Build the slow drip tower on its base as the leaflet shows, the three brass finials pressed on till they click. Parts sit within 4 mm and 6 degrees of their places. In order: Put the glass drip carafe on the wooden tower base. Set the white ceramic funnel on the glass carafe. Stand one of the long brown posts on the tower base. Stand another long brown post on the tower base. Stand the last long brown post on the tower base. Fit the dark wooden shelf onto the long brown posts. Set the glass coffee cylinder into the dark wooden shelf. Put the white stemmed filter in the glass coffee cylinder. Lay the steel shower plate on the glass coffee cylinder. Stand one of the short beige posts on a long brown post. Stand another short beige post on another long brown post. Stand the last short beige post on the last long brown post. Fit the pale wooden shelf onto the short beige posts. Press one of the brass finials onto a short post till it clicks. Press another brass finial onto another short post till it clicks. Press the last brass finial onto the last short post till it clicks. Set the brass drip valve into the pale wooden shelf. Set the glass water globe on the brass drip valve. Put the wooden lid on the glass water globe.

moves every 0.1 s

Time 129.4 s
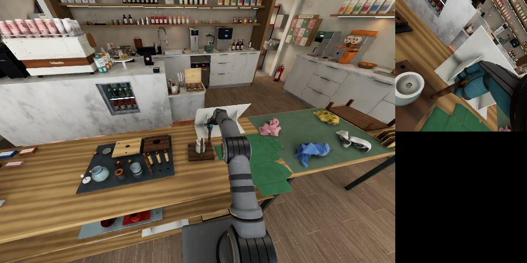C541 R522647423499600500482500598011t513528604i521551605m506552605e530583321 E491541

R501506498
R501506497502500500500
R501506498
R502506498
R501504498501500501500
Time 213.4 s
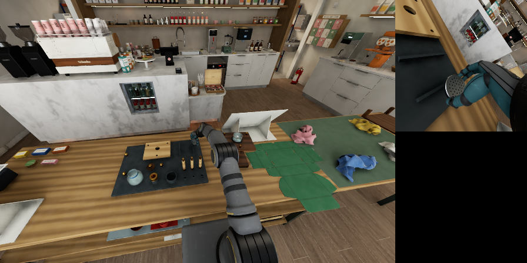C541 R495670419500600501450499586052t513504604i520568605m506568605e523594325 E491541

R504480499
R510467497
R518458494
R529452490
R538449487
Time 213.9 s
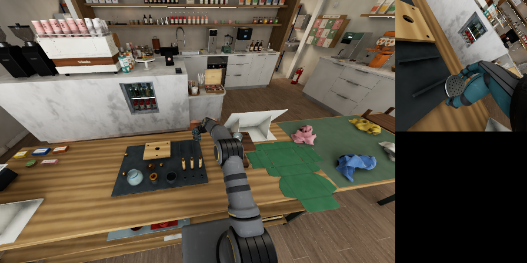C541 R500658417500600501450499586052t513504604i520568605m506568605e525585322 E491541

R546451484
R550454483
R554459482499500500500
R556462481
R558466480
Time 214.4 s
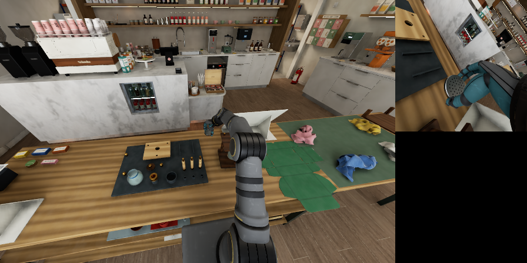C541 R520639410500600501450499586052t513504604i520568605m506568605e535571313 E491541

R560468480
R561472480
R562475480
R561480479
R558484480499501500500
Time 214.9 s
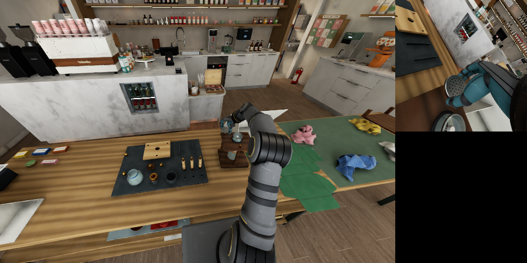C541 R545628401500600501450499586052t513504604i520568605m506568605e545564305 E491541

R550492483
R539498487
R526505492
R516508495
hold
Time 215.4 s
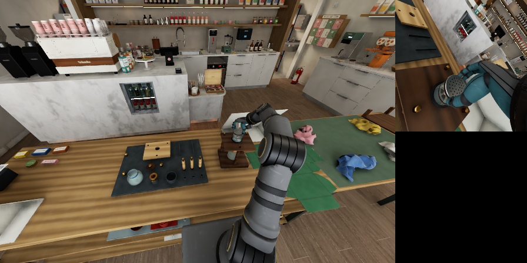C541 R560627395500600500450500587052t513504604i520568605m506568605e550564302 E491541

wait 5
R499500501
hold
hold
R500500500
hold
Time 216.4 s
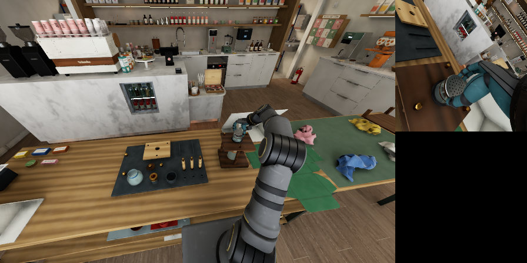C541 R561628395500600500450500587052t513504604i520568605m506568605e550564302 E491541

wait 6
R500500500
R500503501500500501500
R500505501
R500506501
R500506500
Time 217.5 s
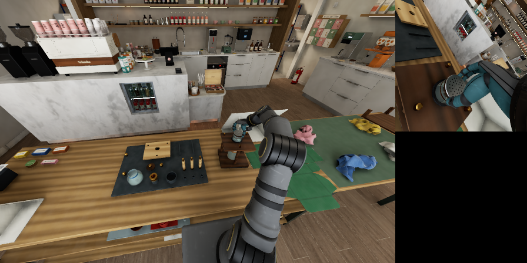C541 R561630395499600500450499587052t513504604i520568605m506568605e550564303 E491541

R500506500
R500507500
R500507500
R500505500
R501503500
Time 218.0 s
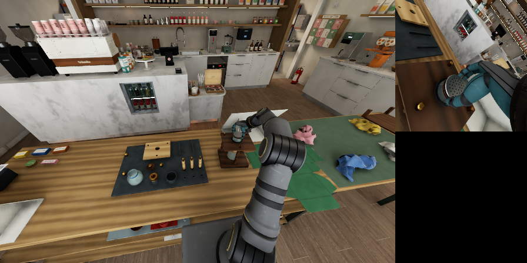C541 R561633395499600500450500587052t513504604i520568605m506568605e551565303 E491541

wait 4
Rt500511500i500494499m500495499
Rt500504500i500498500m500498500
Rt500499500i500501500m500501500
Rt500499500i500501500
Rt500498500i500502500m500502500
Rt500498500i500503500m500503500
Rt500495500i500507500m500507500
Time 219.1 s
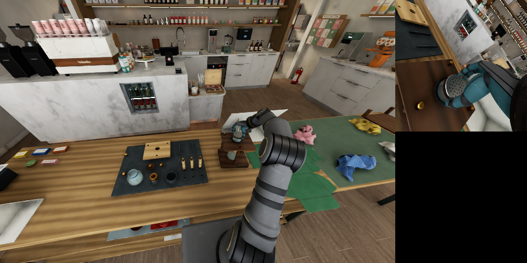C541 R561633395499600500450500587058t513501604i520572605m506572605e551565303 E491541

Rt500495500i500509500m500509500
Rt500498500
Rt500501500
hold
hold
R499492500
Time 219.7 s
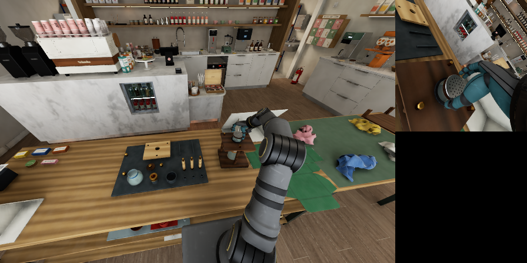C541 R561633395499600500450500587069t513498604i520580605m506579605e551565303 E491541

R497484499500499500500
R488482495500497500500
R476487490500495500500
R461496485500493500500
R451505481500492500500
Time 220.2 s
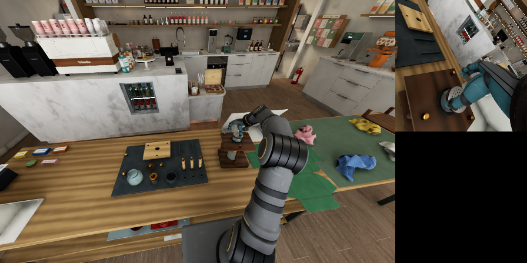C541 R552628392499600500446499584069t513499604i520580605m506579605e548562300 E491541

R445513477500490500500
R443518476500489500500
R442521476500488500500
R442524476499487500500
R442526476499487500500
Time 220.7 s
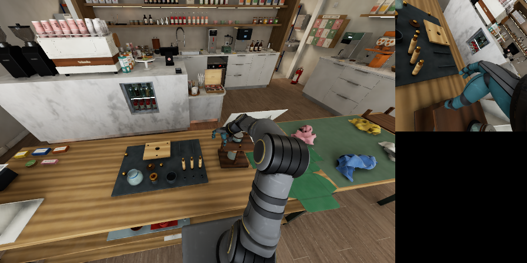C541 R528636383500600500433499574069t513499604i520580605m506579605e542557295 E491541

R444527477500488500500
R447528478500489500500
R451528480500490500500
R460525483500491500500
R469522487500493500500
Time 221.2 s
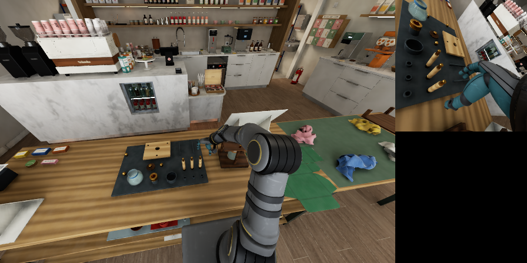C541 R508647375500600500422500563069t513499604i520580605m506579605e539557296 E491541

R480517492
R487514495500497500500
R494508498
hold
hold
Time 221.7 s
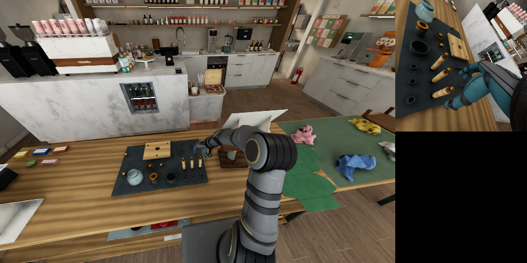C541 R503652373500600500420500560069t513499604i520580605m506579605e539558298 E491541

hold
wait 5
R501508501499500500500t500506500i500495500m500494500
R501516501t500512500i500489500m500488500e500507510
R501526502t500513500i500489500m500488500e503511515
R501531501t500512500i500489500m500488500e506514517
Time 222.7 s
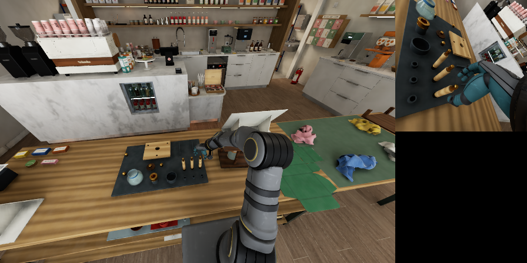C541 R503658374500600500420500560046t513510604i520569605m506568605e539560301 E491541

R500530500t500502500i500499500m500499500e508514517
R500525500t500506500i499497500m500497500e507513514
R500516500t500502500i500496500m500497500e505508509
Rt500501500i500498500m500499500e502504504
Rt500504500i500497500m500497500
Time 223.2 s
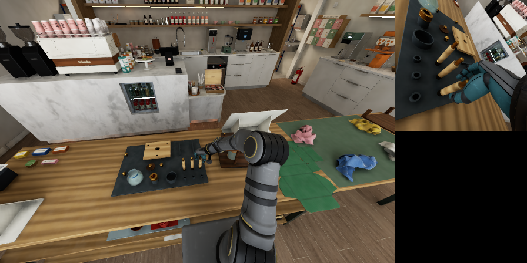C541 R503666374500600500420500560036t513515605i520564606m506563605e542565306 E491541

Rt500501500m500499500
Rt500504500i500497500m500498500
Rt500499500i500499500m500500501
Rt500505500i500494500m500495500
Rt500510500i500489500m500490500
Rt500503499i500498499m500498499
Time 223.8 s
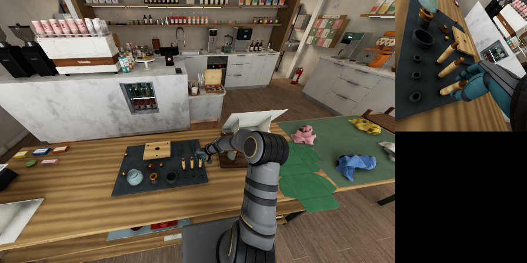C541 R503666374500600500420500560019t513523605i520555606m506555605e542565306 E491541

Rt500508498i499496499m500496499
Rt500503500i500496500m500496500
Rt500502501i500496501m500496501
Rt500499501i500497500m500496500
Rt500503499i500499499m500500499
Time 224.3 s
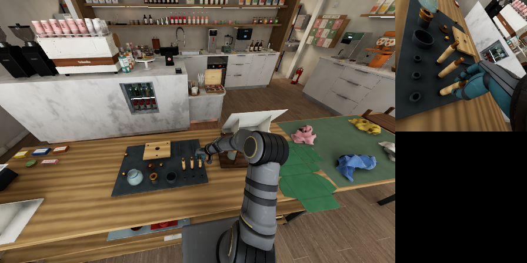C541 R503666374500600500420500560014t513525605i520551606m506552605e542565306 E491541

Rt501509497i499497498m500498498
Rt501513495i499496498m499497498
Rt501511496m499496498
Rt500506498i500496499m500496499
Rt500505499
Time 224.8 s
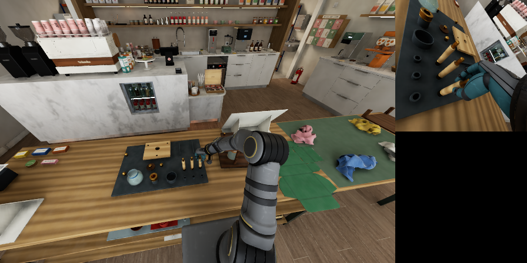C541 R503666374500600500420500560012t513528603i520552605m505553605e542565306 E491541

hold
Rt500507498
hold
hold
R501490500
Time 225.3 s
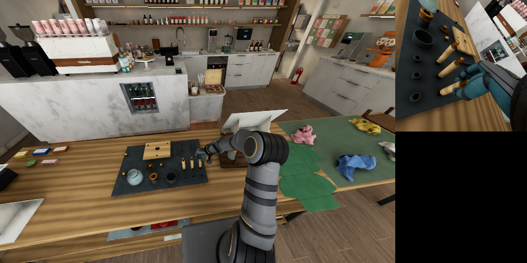C541 R503666373500600500420500560012t513527604i520551605m506552605e542565306 E491541

R502479501
R505463502500503500500
R510451505500506500500
R520443509500510500500
R528440512500512500500
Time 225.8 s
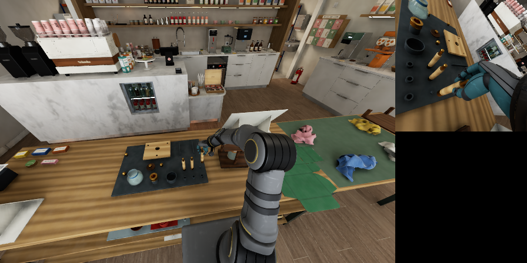C541 R507649375500600500425500566012t513527604i520551605m506552605e538558298 E491541

R536440516500514500500t501509497i499496499m499495498
R542443518500514500500t502510497
R546446520500515500500t502511497i499495499m500494498
R549449522500516500500
R551451523500516500500t501511497
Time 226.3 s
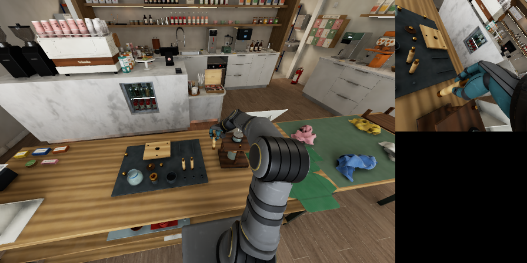C541 R525626383500600500441500580011t513528604i520551605m506552605e537553290 E491541

R553454523500516500500i499494498
R554457524500516500500
R556459525500516500500
R558463526500516500500
R560466527500516500500
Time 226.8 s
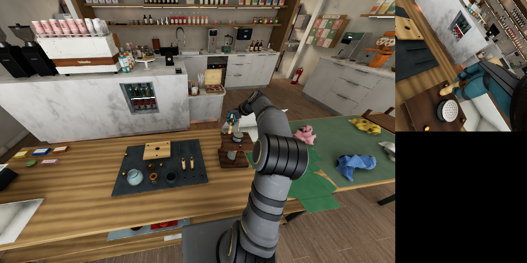C541 R548608393499600500460500592011t513528604i520551605m506552605e541556294 E491541

R562472527500516500500
R563479528500515499500
R562493527500514499500
R556507525501513499500
R544521520501511500500
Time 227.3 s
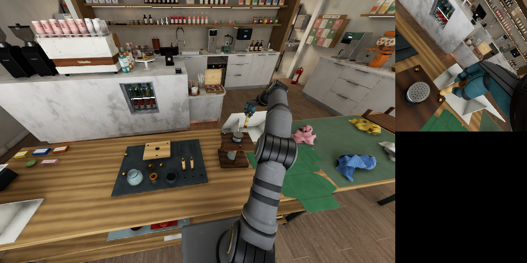C541 R573604403499600499480501598011t513528604i520551605m506552605e549567306 E491541

R529529513501509500500
R516528507501506500500
R507522503500504499500
R502513501
hold
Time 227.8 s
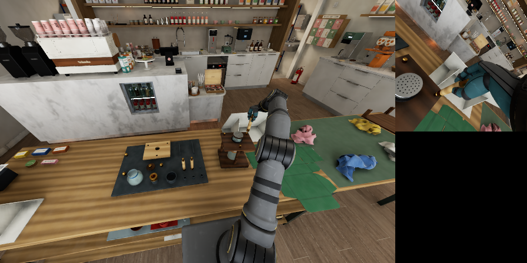C541 R579613405500600499487500599011t513528604i520551605m506552605e552572309 E491541

R500501500501501500500
R500499500
hold
R500500500500500500500
hold
Ri499495499m499493497
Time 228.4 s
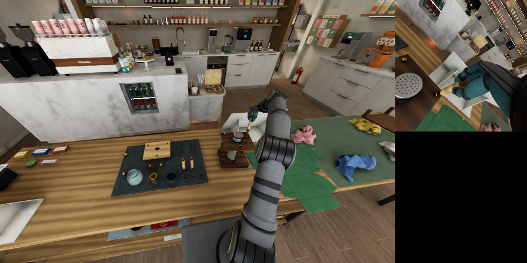C541 R579614405500600500488500599011t513528604i520551605m506552605e552571309 E491541

hold
hold
hold
hold
R499501501
R499503501
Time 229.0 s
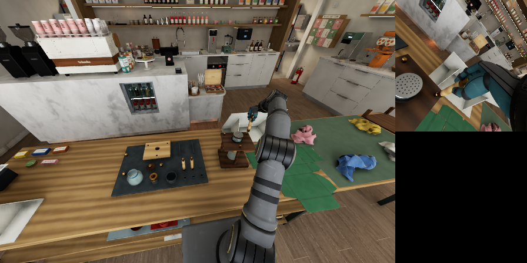C541 R579614405500600500488500599011t513528604i520551606m505552605e552571309 E491541

R498505502
R498506501
R499506501
R499506500t500512496i499495498
R500506500
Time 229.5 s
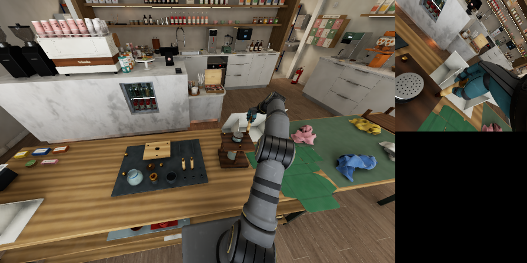C541 R579616406500600500488500599011t513528604i520551605m505552605e552571309 E491541

R500507500
R500507500
R500507499501500500500
R500507499
R501507498502500501500
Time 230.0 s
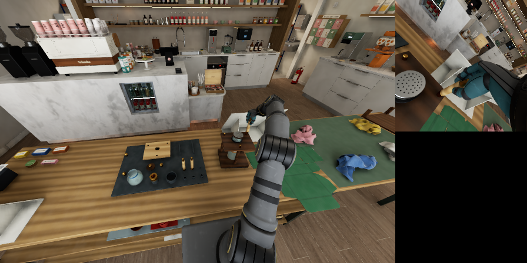C541 R579620406500600501488499599010t513528604i520551605m505552605e552571309 E491541

R501507498
R501506498
R500505499501500500500
hold
hold
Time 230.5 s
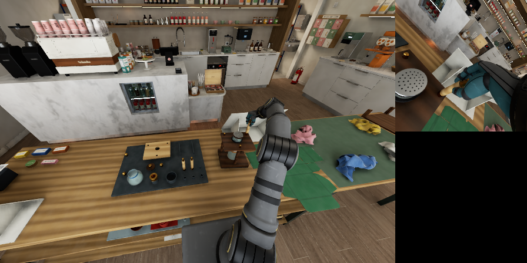C541 R579622405499600503488497599010t513528604i520551605m505552605e552570308 E491541

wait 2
Rt500506498i499498499m500497498
Rt501500500i500500501m500499500
Rt500499500i500501500m500501500
Rt500499500i500501500m500502500
Rt500498500i500502499m500502500
Rt500498500i500503500m500503500
Rt500493500i500507500m500506500
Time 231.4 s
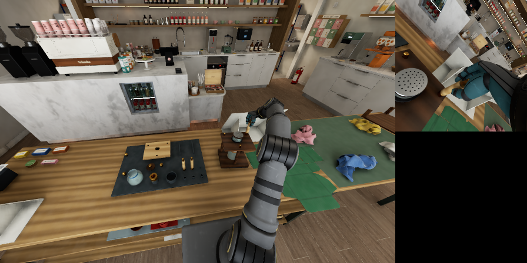C541 R579622405499600503488497599017t513525604i520554605m505555605e552570308 E491541

hold
hold
Ri500502500
hold
hold
R500491500t500497500i500502500m500502500
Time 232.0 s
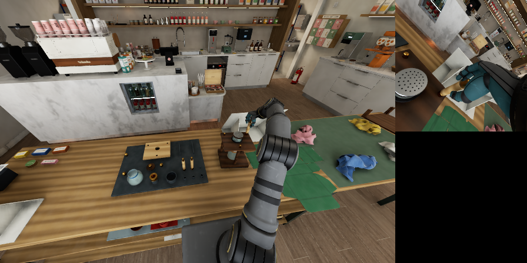C541 R579622405499600503488497599029t513519604i520560605m505560605e552570308 E491541

R500481500
R500469500
R499464499
R490470496500498500500
R479481491500495500500
